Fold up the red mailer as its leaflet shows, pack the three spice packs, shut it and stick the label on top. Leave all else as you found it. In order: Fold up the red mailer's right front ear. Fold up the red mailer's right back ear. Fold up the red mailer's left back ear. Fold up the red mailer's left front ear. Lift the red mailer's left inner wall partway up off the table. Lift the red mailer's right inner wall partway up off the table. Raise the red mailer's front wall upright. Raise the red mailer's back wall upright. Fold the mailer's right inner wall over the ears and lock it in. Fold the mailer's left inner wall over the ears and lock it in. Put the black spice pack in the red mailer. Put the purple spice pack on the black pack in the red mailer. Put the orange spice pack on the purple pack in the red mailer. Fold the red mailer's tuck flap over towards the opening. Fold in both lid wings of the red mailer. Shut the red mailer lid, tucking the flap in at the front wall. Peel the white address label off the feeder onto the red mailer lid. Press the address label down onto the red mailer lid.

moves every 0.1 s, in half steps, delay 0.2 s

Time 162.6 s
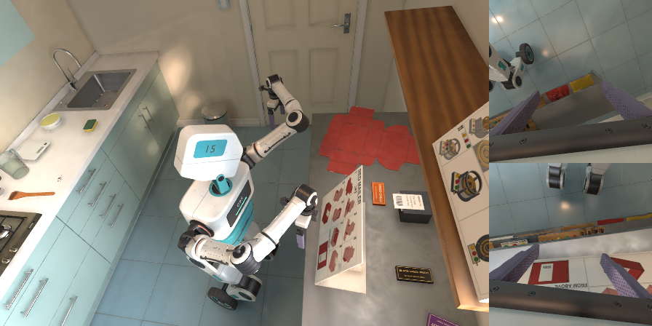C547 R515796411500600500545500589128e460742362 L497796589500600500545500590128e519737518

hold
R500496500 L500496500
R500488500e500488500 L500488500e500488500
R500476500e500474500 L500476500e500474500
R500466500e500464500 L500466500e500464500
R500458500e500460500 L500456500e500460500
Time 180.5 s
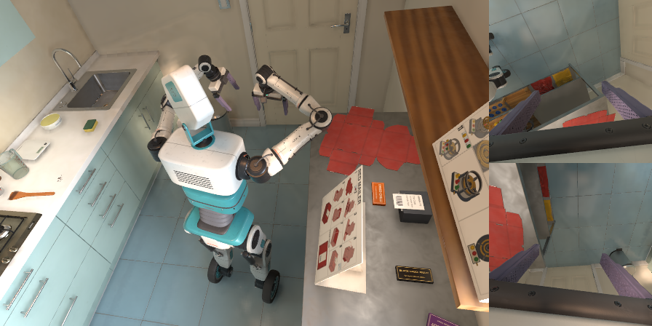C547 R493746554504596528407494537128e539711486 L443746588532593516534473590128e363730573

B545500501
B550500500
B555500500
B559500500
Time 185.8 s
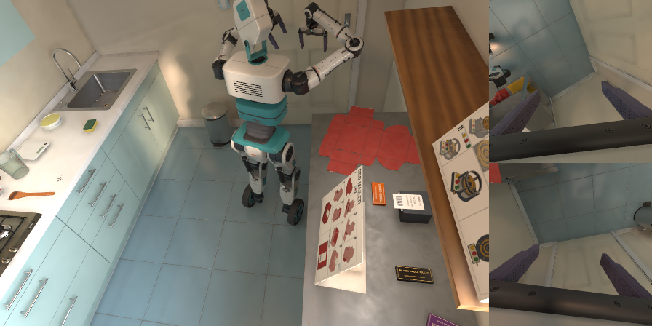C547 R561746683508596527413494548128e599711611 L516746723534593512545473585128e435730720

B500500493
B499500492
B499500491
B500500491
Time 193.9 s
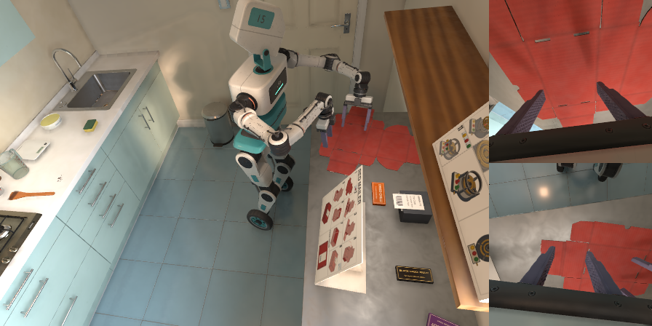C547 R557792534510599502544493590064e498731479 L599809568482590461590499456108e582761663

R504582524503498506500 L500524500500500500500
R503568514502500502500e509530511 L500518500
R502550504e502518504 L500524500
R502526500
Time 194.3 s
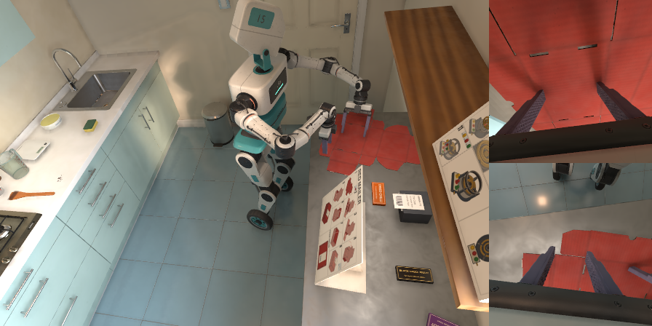C547 R558811540503600506543494590064e503741483 L599819569481590460590500456108e580765663

R502508498
L500524500
R502500498
hold
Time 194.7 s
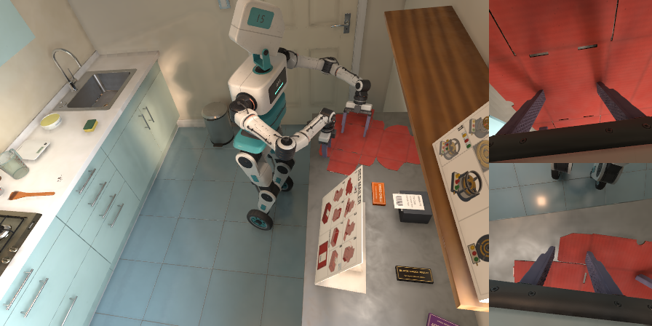C547 R558818541503600506543493590064e503743484 L599819569480589460590500456108e580765663

hold
R504500498
R506502497
hold
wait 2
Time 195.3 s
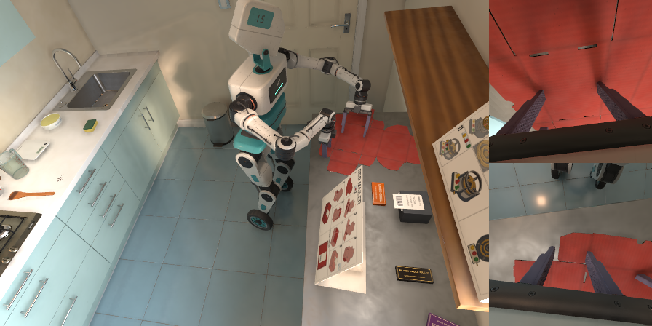C547 R558818541504600506544493590064e503743484 L599819569480590460590500456108e580765663

R492500483 L486524477
R481500466 L472524453
R476500455 L460524438
R476500455 L458522438
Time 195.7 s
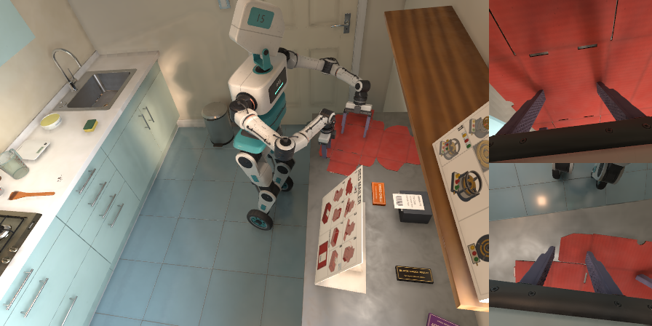C547 R557818538504600506543493590064e502743483 L598819566481590460590500457108e580765662

R478500458 L458522440
R478500460 L459522442
R481502468 L464522452
R486502477 L471522463
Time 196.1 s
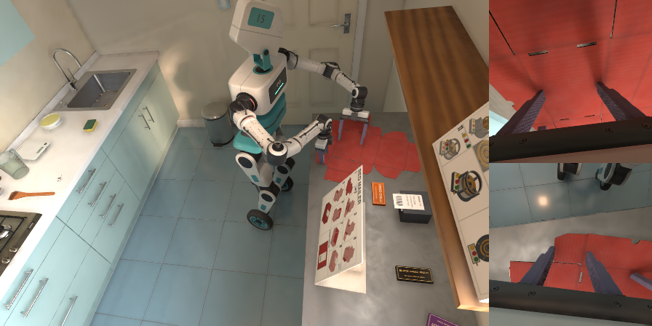C547 R551817529504600506543493590064e493743477 L591819554481590461590500456108e580767652

R493502487 L482520478
hold
R502502498
hold
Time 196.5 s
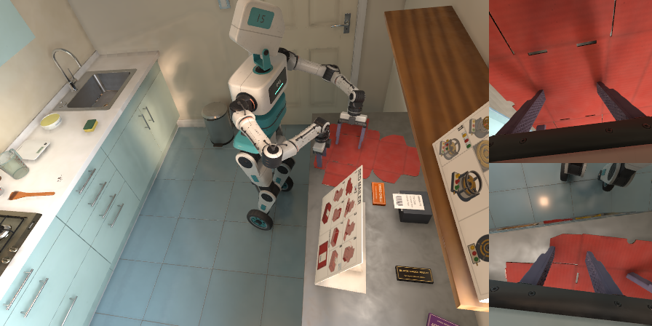C547 R549817525504600506543493590064e488743474 L587819548481590461590500456108e580767646

R501500494
R500504478500498500500 L492524495
R497508466502494500500 L492526495
R498516476
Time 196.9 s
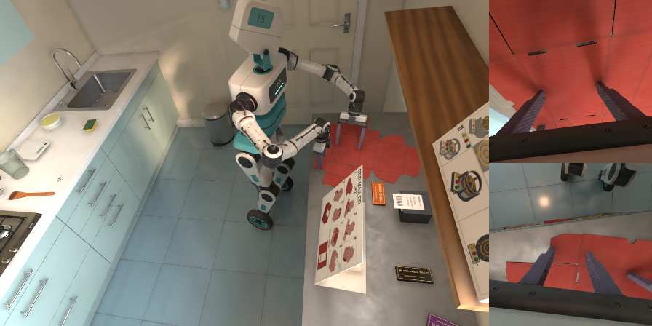C547 R549817524503600506543493590064e488743474 L587819548481590461590500456108e580767646

R503522492
R507518509e512500505 L494528497
R510506517
R510498517
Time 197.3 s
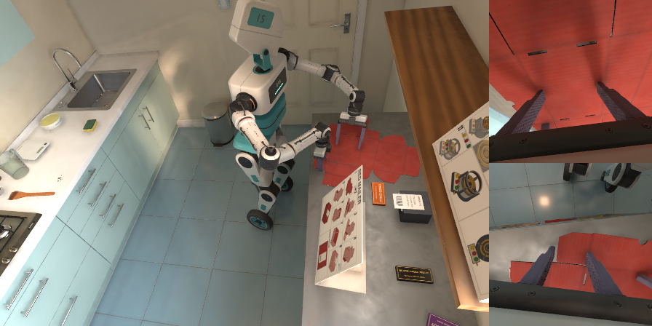C547 R548820520503600507541493591065e485744473 L587819548481590460590500456108e580767646

R507488511
R507478513502500498500
R509474515
R510468519
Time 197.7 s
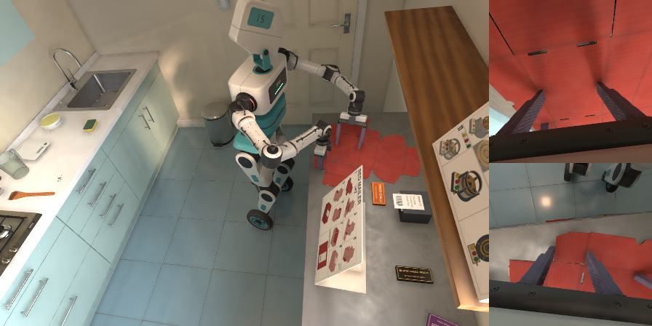C547 R549819521503600505541494591066e488743474 L587819548481590460590500456108e580767646

R514464525504498498490
R517464534
R522468542504500498476
R523478549
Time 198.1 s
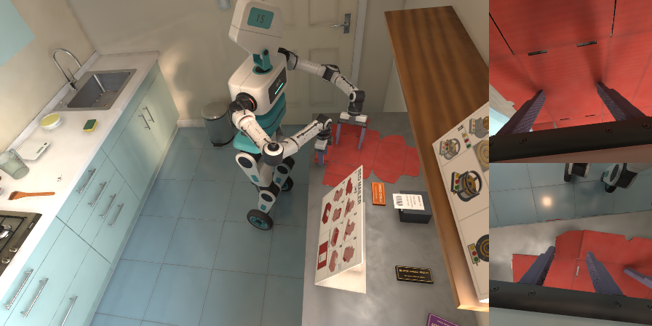C547 R550811524502600504541495591066e490740474 L587819548481590460590500456108e580767646

R525490551506500497474
R525516551510498497500
R520534540512498497500
R520546538
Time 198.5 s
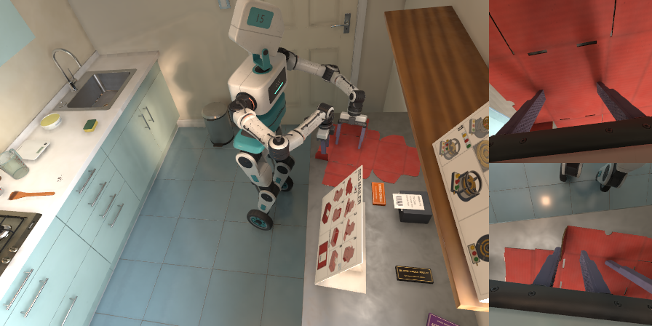C547 R554804533503600505542495591040e497736478 L587819548481590460590500456108e580767646

R519558534504500498500e519524516 L494528497
R514566523502500498500
R514550523504500496500
R510530517
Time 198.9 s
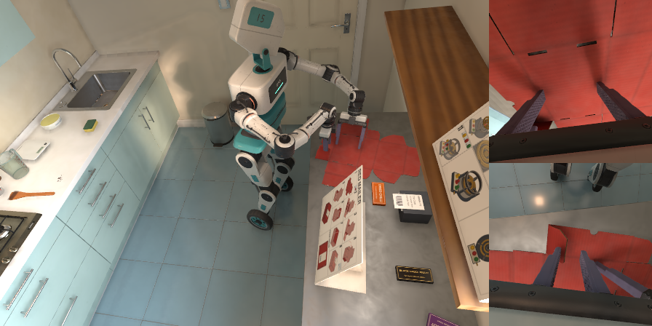C547 R558811542504600509541490591040e502740483 L587819548481590460590500456108e580768646

R512516505502500498524
R533484473500500500500
R558458441
R568466420498500502500
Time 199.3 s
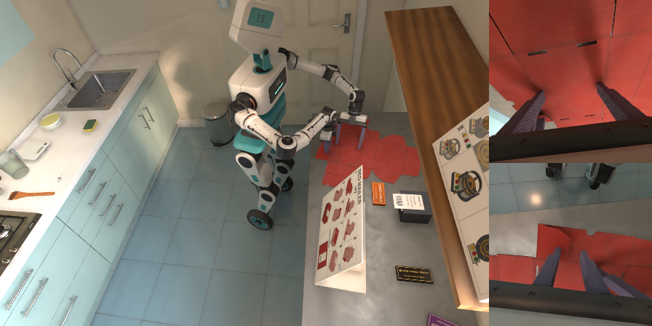C547 R561816544505599510541489591040e504744485 L587819548481590460590500456108e580767646

R567492410
R565508406498500500500e515496512
R564514402496500500500e519494516
R564516402496500500500
